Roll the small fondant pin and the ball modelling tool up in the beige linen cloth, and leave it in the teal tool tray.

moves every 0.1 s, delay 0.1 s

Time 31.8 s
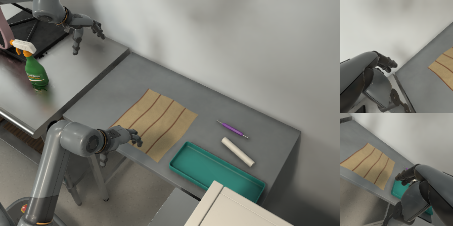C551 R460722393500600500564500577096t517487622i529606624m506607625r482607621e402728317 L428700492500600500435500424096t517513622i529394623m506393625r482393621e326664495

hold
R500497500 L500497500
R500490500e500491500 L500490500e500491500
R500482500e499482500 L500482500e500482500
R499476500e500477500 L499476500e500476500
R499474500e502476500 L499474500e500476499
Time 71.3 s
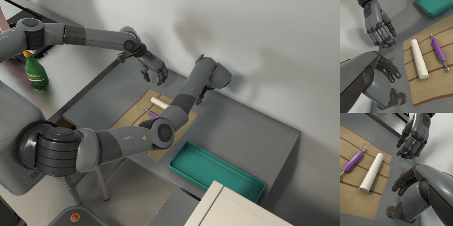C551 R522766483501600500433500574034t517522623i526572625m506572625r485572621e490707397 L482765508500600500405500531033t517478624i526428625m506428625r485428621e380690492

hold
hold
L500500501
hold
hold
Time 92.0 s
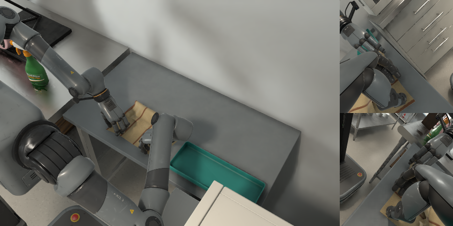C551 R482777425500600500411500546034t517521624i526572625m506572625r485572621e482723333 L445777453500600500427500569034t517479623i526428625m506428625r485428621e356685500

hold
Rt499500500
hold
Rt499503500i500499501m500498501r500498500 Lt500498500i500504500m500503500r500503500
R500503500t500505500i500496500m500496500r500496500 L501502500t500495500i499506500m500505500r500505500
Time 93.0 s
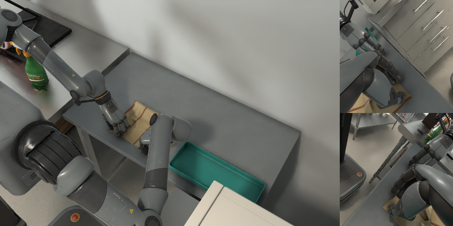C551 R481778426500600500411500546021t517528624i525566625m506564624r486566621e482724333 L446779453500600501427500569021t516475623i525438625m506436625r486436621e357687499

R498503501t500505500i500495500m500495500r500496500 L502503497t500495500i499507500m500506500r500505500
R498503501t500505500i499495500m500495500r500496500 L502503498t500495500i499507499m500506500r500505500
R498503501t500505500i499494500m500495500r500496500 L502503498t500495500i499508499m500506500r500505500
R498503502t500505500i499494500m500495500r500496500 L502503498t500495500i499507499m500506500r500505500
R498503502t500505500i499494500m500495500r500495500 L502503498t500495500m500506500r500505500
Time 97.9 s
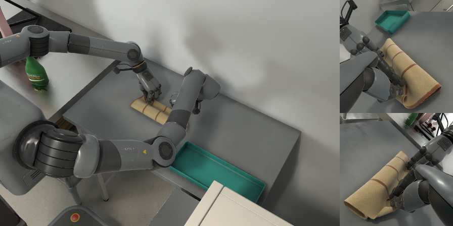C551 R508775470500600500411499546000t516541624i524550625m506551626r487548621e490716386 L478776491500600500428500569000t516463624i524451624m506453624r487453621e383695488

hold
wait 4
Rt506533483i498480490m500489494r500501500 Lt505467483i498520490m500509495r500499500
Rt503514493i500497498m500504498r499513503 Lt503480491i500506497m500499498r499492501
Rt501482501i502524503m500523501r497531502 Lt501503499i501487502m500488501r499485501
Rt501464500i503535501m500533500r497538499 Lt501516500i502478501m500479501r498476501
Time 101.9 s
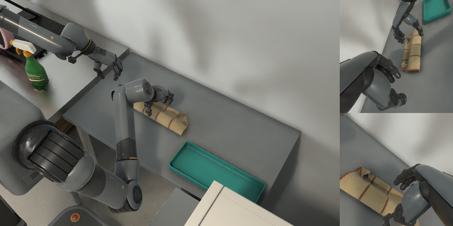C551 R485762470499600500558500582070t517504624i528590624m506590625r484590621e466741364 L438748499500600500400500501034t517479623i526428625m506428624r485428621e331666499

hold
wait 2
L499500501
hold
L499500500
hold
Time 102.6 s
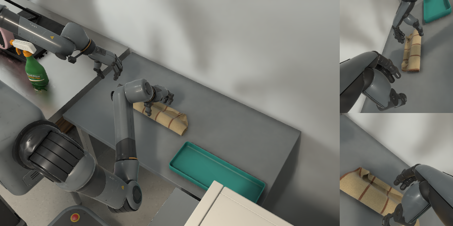C551 R485762470499600501558500582070t517504624i528590624m506590625r484590621e466742364 L438748499501600500400501501034t517479623i526428625m506428624r485428621e331666499

hold
R498510504500500499500
R497519507
R498523506500499499500
R498522504
R499520502
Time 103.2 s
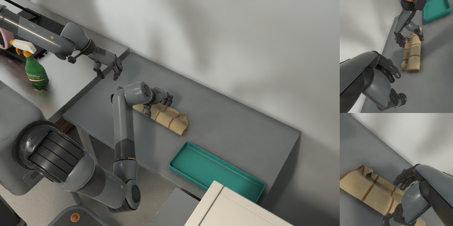C551 R485769472501600500557499582070t517504624i528590624m506590625r484590621e464742364 L438749499500600500400500501034t517479623i526428625m506428624r485428621e331666499

R500518500
R500516499
R500513499
R500507500
hold
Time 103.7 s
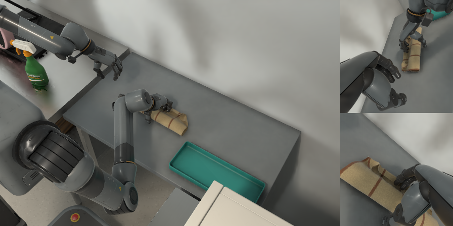C551 R484778473501600501557499582070t517504624i528590624m506590625r484590621e463743363 L438748499500600500400500501034t517479623i526428625m506428624r485428621e331666499

hold
hold
Rt500506500i499493500m500495500r501494500
Rt500512500i499487500m500489500r501488500
Rt500512500i499487500m500488500r501488500
Rt500511500i499488500m500488500r501488500
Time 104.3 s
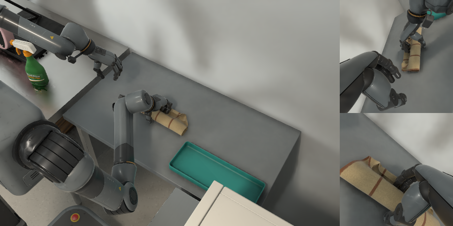C551 R484778473501600501557499582049t517513624i526578624m506581625r484580621e462743363 L438749499500600500400500501034t517479623i526428625m506428624r485428621e331666499

Rt500510500i499489500m500488500r501488500
Rt500509500i499491500m500489500r501490500
Rt500509500i500495500m500494500r500495500
Rt500501499i500499499m500498499r500495500
Rt500507498i500495499m500496498r501493500
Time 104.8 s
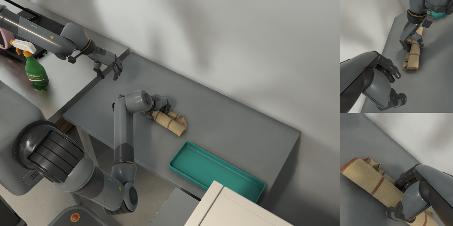C551 R484778473501600501557499582033t517519624i526570625m506569625r486568621e462743363 L438748499501600500400500501034t517479623i526428625m506428624r485428621e331666499

Rt501513497i499492498m500494498
Rt501516497i499491499
Rt500510499i500495500m500498500
Rt500501500i500500501r500497500
Rt500500501i500499500m500499501r500496500
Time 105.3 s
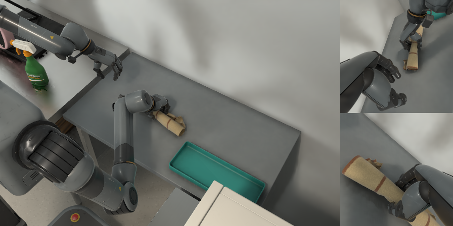C551 R484778473501600501557499582017t517529622i525563624m506564624r486562621e462743363 L438748499501600500400501501034t517479623i526428625m506428624r485428621e331666499

Rm500498500
Ri500498500r500497499
Ri500498500m500498500r500497500
Ri500498500
Rt500502500i500498500
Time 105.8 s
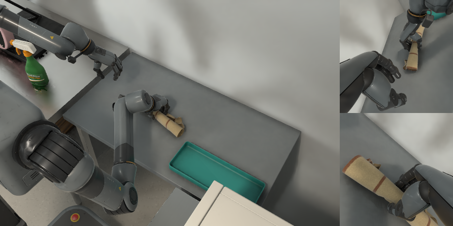C551 R484778473501600501557499582017t517528623i525562624m506561624r486558622e462743363 L438748499501600500400501501034t517479623i526428625m506428624r485428621e331666499

Rm500499500r500498499
Rt500501500m500499500
Rm500498500r500498500
Rr500498500
hold
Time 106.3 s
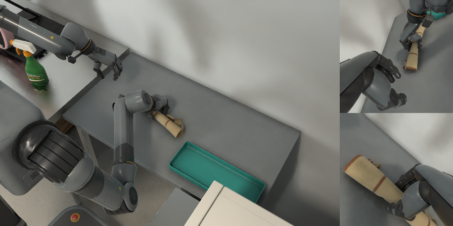C551 R484778473501600501557499582016t517528624i525561625m506560624r487556621e462743363 L438748499500600500400500501034t517479623i526428625m506428624r485428621e331666499

hold
hold
hold
hold
R500494500
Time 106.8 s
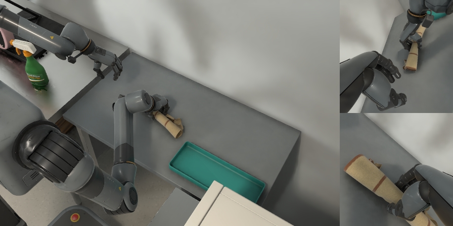C551 R484778473501600501557499582016t517527624i525561625m506559624r487556621e462743363 L438748499500600500400500501034t517479623i526428625m506428624r485428621e331666499

R500482500t500501500
R502472497
R506467490
R512469481
R519474471i500499500r500498500e511495480
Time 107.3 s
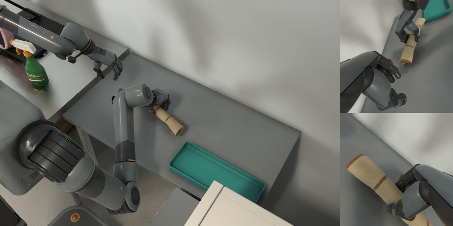C551 R487764469501600501557499582016t517527624i525561625m506559624r487556621e465742362 L438749499501600500400501501034t517479623i526428625m506428624r485428621e331666499

R523482464499500500500e511494472
R525490460498500501500
R527495459497500502500
R527498460497500502500
R527499460497500502500
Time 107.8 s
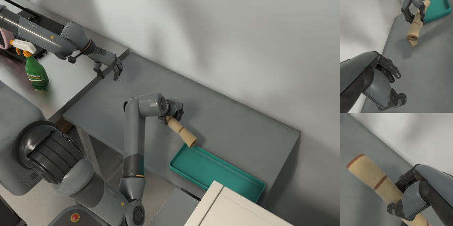C551 R500759449499600499557502582016t517527624i525561625m506559624r487555622e468740348 L438748499501600500400501501034t517479623i526428625m506428624r485428621e331666499

R527499459
R527499459497500501500
R526499459497500501500
R526499459497500502500
R526499459497500502500
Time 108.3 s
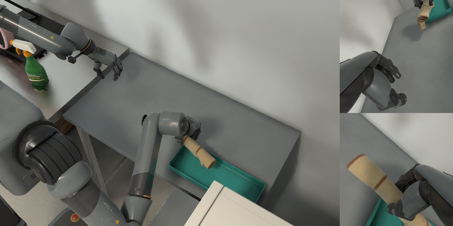C551 R514759427496600494557507582016t517527624i525561625m506559624r487555622e468735332 L438748499501600500400501501034t517479623i526428625m506428624r485428621e331666499

R527499460497500501500
R527499460498500501500
R527499460498500502500
R526499460497500502500
R522499466497500501500
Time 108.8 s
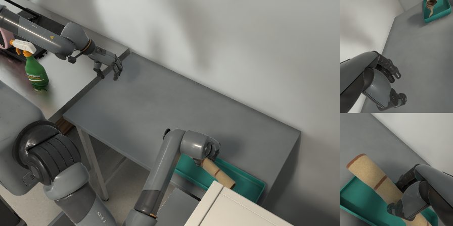C551 R529759405493599490556512582017t517527624i525561625m506559624r487555622e467729321 L438748499501600500400501501034t517479623i526428625m506428624r485428621e331666499

R515499476
R509499486499500500500
hold
hold
hold
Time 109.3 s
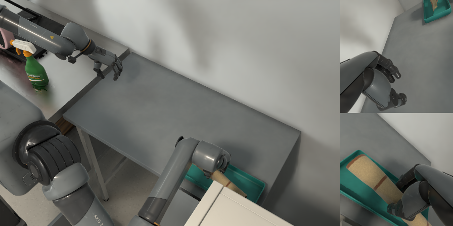C551 R534759396492599488556514582017t517527624i525561625m506559624r487555622e467726317 L438749499500600500400500501034t517479623i526428625m506428624r485428621e331666499

hold
hold
hold
hold
hold
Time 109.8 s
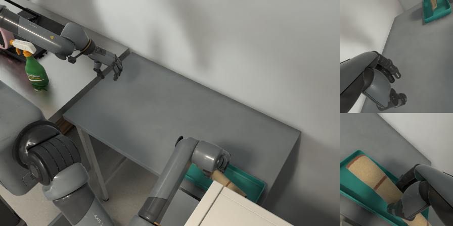C551 R534759396493599488556514582017t517527624i525561625m506559624r487555622e467726317 L438749499500600500400500501034t517479623i526428625m506428624r485428621e331666499

hold
hold
hold
hold
hold
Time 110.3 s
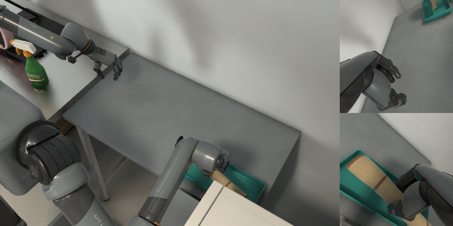C551 R534759396493599488556514582017t517527624i525561625m506559624r487555622e467726317 L438749499500600500400500501034t517479623i526428625m506428624r485428621e331666499

R500510502505495498500
R501521504509490496500
R501524504509490495500
R501522504507493496500
R503519505
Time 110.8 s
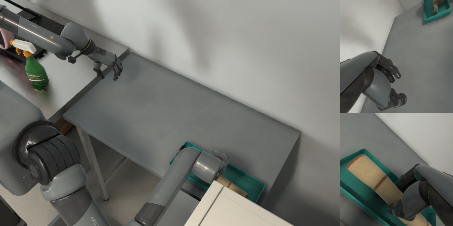C551 R535767398499600498546502589017t517527624i525561625m506559624r487555622e463728316 L438748499500600500400500501034t517479623i526428625m506428624r485428621e331666499

R504516506
R505512508
R506509509
R506507509
R505506508
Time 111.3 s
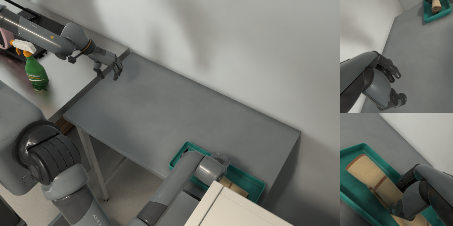C551 R538775402499600500545500589017t517527624i525561625m506559624r487555622e463730319 L438749499500600500400500501034t517479623i526428625m506428624r485428621e331666499

R502504504
hold
hold
R500500500
R500500500
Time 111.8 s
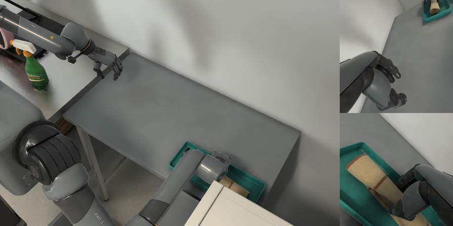C551 R539776403500600500545500589017t517527624i525561625m506559624r487555622e464731321 L438749499500600500400500501034t517479623i526428625m506428624r485428621e331666499

hold
Rr500499499
Rt500499500i500503500m500504501r500504500
R500499500t500491500i501512501m500514501r499515501
Rt500485500i502520500m500517500r498525500
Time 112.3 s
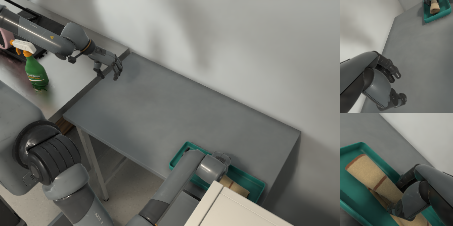C551 R539776403500600500545500589024t517524624i525565625m506564625r486561622e464731321 L438748499500600500400500501034t517479623i526428625m506428624r485428621e331666499

R500499500t500486500i502517500m500518500r498520499
Ri501510499m500512500r499512499
Rr499506499
hold
hold
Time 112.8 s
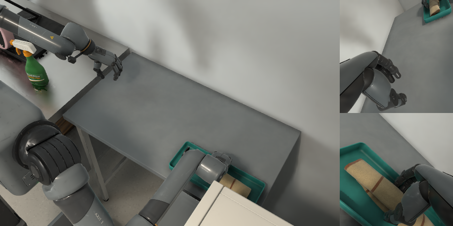C551 R539776403500600500545500589056t517510624i527583625m506583625r484583621e465731321 L438748499500600500400500501034t517479623i526428625m506428624r485428621e331666499

hold
hold
R500493500
R500483500
R500478500
R499477500
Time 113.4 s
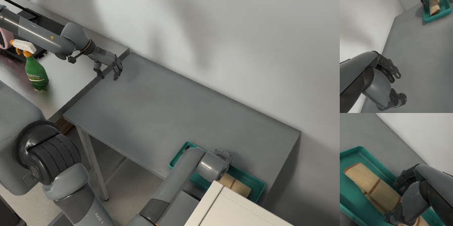C551 R539771403500600500545500589056t517510624i527583625m506583625r484583621e465730321 L438749499500600500400500501034t517479623i526428625m506428624r485428621e331666499

R499477503
R497477506
R493479516498502501500
R489482528497504502500
R486483536496504503500
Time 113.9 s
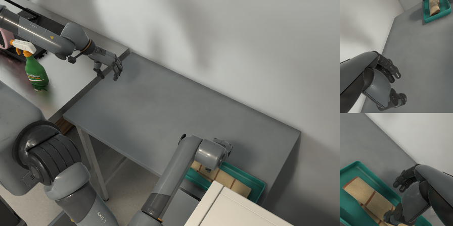C551 R537759408499600498547502588056t517510624i527583625m506583625r484583621e469728321 L438748499500600500400500501034t517479623i526428625m506428624r485428621e331666499

R485484538495504503500
R485485538495504502500
R485485536496505502500
R487487530497504502500
R490491522498502502500
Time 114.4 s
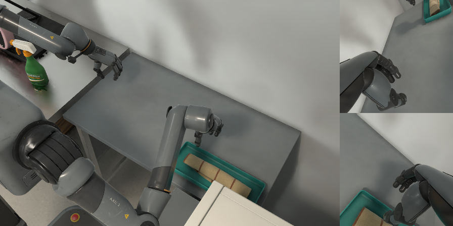C551 R528751428494599490554512584056t517510624i527583625m506583625r484583621e479728335 L438749499500600500400500501034t517479623i526428625m506428624r485428621e331666499

R495495513499501501500
hold
hold
hold
hold
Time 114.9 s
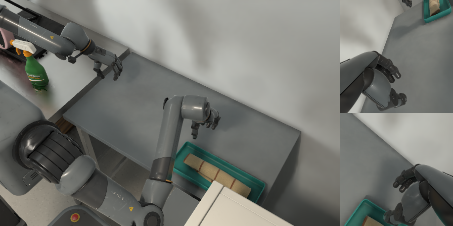C551 R526749432492599489555514583056t517510624i527583625m506583625r484583621e482728341 L438748499500600500400500501034t517479623i526428625m506428624r485428621e331666499

hold
hold
hold
hold
hold
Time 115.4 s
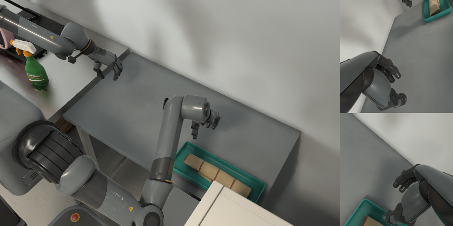C551 R526749432492599489555514583056t517510624i527583625m506583625r484583621e482728341 L438749499500600500400500501034t517479623i526428625m506428624r485428621e331666499

hold
hold
hold
hold
hold
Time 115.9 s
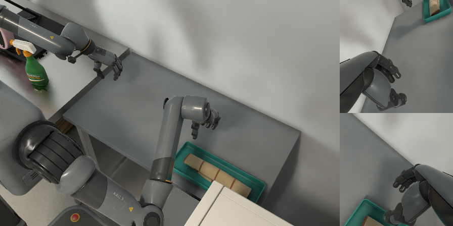C551 R526749432492599489555514583056t517510624i527583625m506583625r484583621e482728341 L438748499500600500400500501034t517479623i526428625m506428624r485428621e331666499

done
